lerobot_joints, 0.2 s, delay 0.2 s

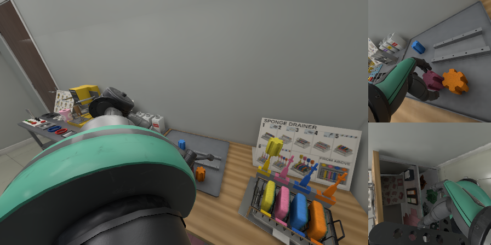R joints -50 -10 30 82 112 -61 -14, 73 -222 701, 55 83 -9, 57 -45 -69, 96, tips 15 -12 123, 21 106 124, 4 106 125, -13 107 122, -28 104 102. L joints 25 100 -70 124 24 -65 130, 284 505 860, 3 5 -100, -36 -93 -5, 66, tips 15 -7 124, 24 -87 125, 6 -87 125, -10 -40 66, -21 -39 59. Torso joints 337. Base. Head 63 28. Camera 60 81 1421, 38 79 -49, 89 -45 -4
{"right_j1.pos": -49.7, "right_j2.pos": -9.6, "right_j3.pos": 30.0, "right_j4.pos": 81.6, "right_j5.pos": 111.6, "right_j6.pos": -61.1, "right_j7.pos": -14.5, "right_grip.pos": 100, "right_thumb_x.pos": 15.0, "right_thumb_y.pos": -12.1, "right_thumb_z.pos": 123.0, "right_index_x.pos": 21.1, "right_index_y.pos": 105.7, "right_index_z.pos": 124.2, "right_middle_x.pos": 4.0, "right_middle_y.pos": 106.4, "right_middle_z.pos": 125.3, "right_ring_x.pos": -12.5, "right_ring_y.pos": 106.7, "right_ring_z.pos": 121.6, "right_little_x.pos": -28.2, "right_little_y.pos": 104.4, "right_little_z.pos": 102.2, "left_j1.pos": 24.6, "left_j2.pos": 99.6, "left_j3.pos": -69.8, "left_j4.pos": 123.8, "left_j5.pos": 24.0, "left_j6.pos": -65.3, "left_j7.pos": 129.8, "left_grip.pos": 68, "left_thumb_x.pos": 15.5, "left_thumb_y.pos": -6.7, "left_thumb_z.pos": 124.4, "left_index_x.pos": 23.7, "left_index_y.pos": -87.4, "left_index_z.pos": 125.1, "left_middle_x.pos": 6.5, "left_middle_y.pos": -87.3, "left_middle_z.pos": 125.1, "left_ring_x.pos": -9.8, "left_ring_y.pos": -40.0, "left_ring_z.pos": 65.9, "left_little_x.pos": -21.4, "left_little_y.pos": -39.0, "left_little_z.pos": 59.5, "t1.pos": 337.4, "forward.pos": 0.0, "left.pos": 0.0, "turn_left.pos": 0.0, "pan.pos": 62.9, "tilt.pos": 28.0}

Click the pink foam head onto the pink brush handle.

{"right_j1.pos": -49.7, "right_j2.pos": -9.6, "right_j3.pos": 30.0, "right_j4.pos": 81.6, "right_j5.pos": 111.6, "right_j6.pos": -61.1, "right_j7.pos": -14.5, "right_grip.pos": 100, "right_thumb_x.pos": 14.9, "right_thumb_y.pos": -12.0, "right_thumb_z.pos": 123.1, "right_index_x.pos": 21.1, "right_index_y.pos": 105.6, "right_index_z.pos": 124.3, "right_middle_x.pos": 3.9, "right_middle_y.pos": 106.3, "right_middle_z.pos": 125.3, "right_ring_x.pos": -12.6, "right_ring_y.pos": 106.7, "right_ring_z.pos": 121.6, "right_little_x.pos": -28.2, "right_little_y.pos": 104.3, "right_little_z.pos": 102.2, "left_j1.pos": 24.6, "left_j2.pos": 99.5, "left_j3.pos": -69.8, "left_j4.pos": 123.7, "left_j5.pos": 23.9, "left_j6.pos": -65.3, "left_j7.pos": 129.8, "left_grip.pos": 45, "left_thumb_x.pos": 15.0, "left_thumb_y.pos": -18.7, "left_thumb_z.pos": 124.4, "left_index_x.pos": 23.7, "left_index_y.pos": -74.2, "left_index_z.pos": 125.1, "left_middle_x.pos": 6.5, "left_middle_y.pos": -75.2, "left_middle_z.pos": 125.1, "left_ring_x.pos": -9.8, "left_ring_y.pos": -40.1, "left_ring_z.pos": 65.3, "left_little_x.pos": -21.2, "left_little_y.pos": -39.1, "left_little_z.pos": 59.9, "t1.pos": 337.4, "forward.pos": 0.0, "left.pos": -0.1, "turn_left.pos": 0.0, "pan.pos": 62.8, "tilt.pos": 28.0}
